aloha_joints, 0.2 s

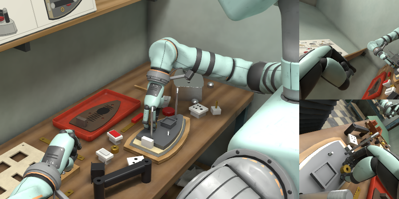R joints 51 53 -27 99 -116 105 89, 482 -190 45, 0 0 -100, -19 98 0, 14, tips 9 25 105, 20 52 106, 4 52 107. L joints 33 79 -35 125 14 24 47, 451 131 166, 33 -78 -53, -20 48 -85, 0, tips 18 -37 67, 15 -39 104, 5 -37 62. Torso joints 173. Base. Camera -43 596 650, 50 -72 -49, -82 -58 3
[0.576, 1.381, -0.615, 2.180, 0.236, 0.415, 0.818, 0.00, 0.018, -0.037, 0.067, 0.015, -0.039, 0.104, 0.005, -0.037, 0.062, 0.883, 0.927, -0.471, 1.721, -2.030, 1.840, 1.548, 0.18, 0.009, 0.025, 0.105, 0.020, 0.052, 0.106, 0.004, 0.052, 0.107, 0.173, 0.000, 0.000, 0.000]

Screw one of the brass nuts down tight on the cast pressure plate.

[0.576, 1.380, -0.615, 2.180, 0.235, 0.415, 0.817, 0.00, 0.018, -0.037, 0.067, 0.015, -0.039, 0.105, 0.005, -0.036, 0.062, 0.937, 0.930, -0.525, 1.675, -2.001, 1.885, 1.430, 0.22, 0.011, 0.023, 0.104, 0.019, 0.056, 0.104, 0.005, 0.054, 0.104, 0.173, 0.000, 0.000, 0.000]
